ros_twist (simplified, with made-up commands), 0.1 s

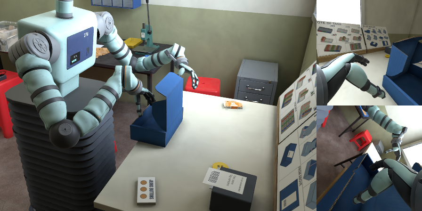R 394 -9 876, 27 -1 -96, 11 99 3, 81, tips 13 -10 103, 18 89 104, 4 89 105. L 490 196 912, -3 -76 -65, -98 16 -15, 81, tips 13 9 103, 18 -88 104, 3 -88 105. Base. Camera 802 -1000 1462, -30 83 -47, 94 35 2

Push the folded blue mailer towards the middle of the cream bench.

right_twist: {linear: {x: -0.144, y: 0.061, z: -0.041}, angular: {x: -0.06, y: -0.49, z: 0.49}}
right_gripper: {position: 0.080}
right_thumb: {thumb_x: 0.000, thumb_y: 0.000, thumb_z: 0.000}
right_index: {index_x: 0.000, index_y: 0.000, index_z: 0.000}
right_middle: {middle_x: 0.000, middle_y: 0.000, middle_z: 0.000}
left_twist: {linear: {x: -0.023, y: 0.101, z: 0.000}, angular: {x: 0.62, y: -0.32, z: -0.23}}
left_gripper: {position: 0.080}
left_thumb: {thumb_x: 0.000, thumb_y: 0.000, thumb_z: 0.000}
left_index: {index_x: 0.000, index_y: 0.000, index_z: 0.000}
left_middle: {middle_x: 0.000, middle_y: 0.000, middle_z: 0.000}
cmd_vel: {linear: {x: 0.000, y: 0.000}, angular: {z: 0.00}}
